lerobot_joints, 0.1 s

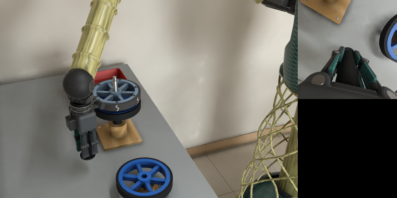R joints 111 45 39 88 -71 -57 -138, 804 -402 98, 0 0 -100, 20 98 0, 27. Torso joints 685. Camera 1294 385 868, -58 -60 -55, -72 70 0
{"j1.pos": 111.3, "j2.pos": 45.4, "j3.pos": 39.0, "j4.pos": 88.1, "j5.pos": -70.6, "j6.pos": -56.7, "j7.pos": -138.3, "grip.pos": 24, "t1.pos": 685.1}

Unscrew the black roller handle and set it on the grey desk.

{"j1.pos": 108.1, "j2.pos": 44.4, "j3.pos": 38.2, "j4.pos": 86.7, "j5.pos": -71.1, "j6.pos": -52.8, "j7.pos": -136.9, "grip.pos": 16, "t1.pos": 684.8}
